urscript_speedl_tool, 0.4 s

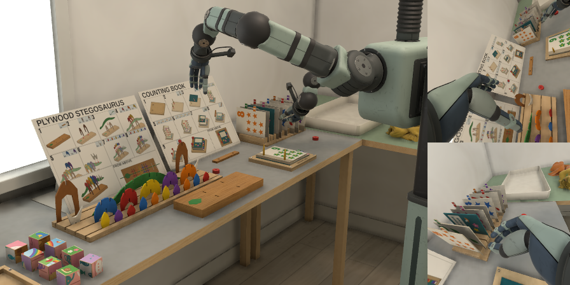R 269 567 2161, -72 53 45, 64 24 74, 7, tips 12 30 104, 21 49 105, 5 49 105, -8 34 55. L -38 369 1777, 0 100 -1, 22 -1 -98, 81, tips 13 10 103, 18 -89 104, 3 -89 105, -11 -90 102. Base. Camera 694, 0 30 96, 100 0 0

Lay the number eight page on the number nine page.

speedl(in_tool([0.051, -0.013, 0.059, -0.20, 0.09, -0.48]), a=5) # right
rq_move(234) # right
set_thumb([0.000, 0.000, 0.000]) # right
set_index([0.000, 0.000, 0.000]) # right
set_middle([0.000, 0.000, 0.000]) # right
set_ring([0.000, 0.000, 0.000]) # right
speedl(in_tool([0.000, 0.000, 0.000, 0.00, 0.00, 0.00]), a=5) # left
rq_move(0) # left
set_thumb([0.000, 0.000, 0.000]) # left
set_index([0.000, 0.000, 0.000]) # left
set_middle([0.000, 0.000, 0.000]) # left
set_ring([0.000, 0.000, 0.000]) # left
set_base([0.000, 0.000, 0.000])
